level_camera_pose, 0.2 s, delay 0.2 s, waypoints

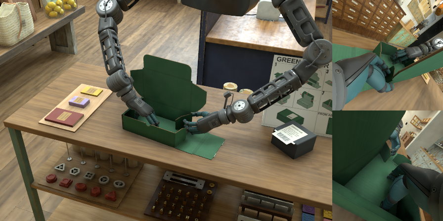R -78 921 1225, 4 100 -1, 88 -3 -48, 92, tips 13 -10 124, 20 95 127, 4 99 125, -12 102 122. L 106 882 1223, -62 34 71, 65 -29 70, 31, tips 15 -24 125, 21 -69 126, 4 -70 125, -12 -69 122. Base. Camera 1776, 1 57 82, 100 -1 0
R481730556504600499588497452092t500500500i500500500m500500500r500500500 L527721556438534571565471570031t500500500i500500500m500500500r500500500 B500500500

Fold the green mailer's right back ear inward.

R481733558504600500588497452077t502509502i500502499m500499501 L526721558438534571565470570017t500492500i500504500m500510500r500510500
